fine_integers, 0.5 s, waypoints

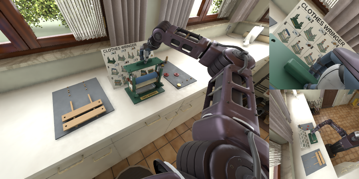R 561 -336 258, 0 1 -100, 100 1 0, 11, tips 13 25 104, 19 49 105, 5 49 105, -9 35 47, -18 36 43. Base. Head -28 46. Camera 123 -42 558, 61 -32 -72, -47 -88 0
56052,-33610,25775,-22004,-22334,-52,1120,1251,2538,10414,1950,4918,10527,489,4916,10539,-867,3518,4706,-1829,3552,4281,0,0,0,-4874,8030

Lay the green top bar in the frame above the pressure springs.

55564,-35670,23346,-22026,-22316,-87,0,1376,4146,9896,1841,4180,10242,436,4136,10101,-885,3535,4693,-1795,3553,4269,-2,-15,2,-4872,8031
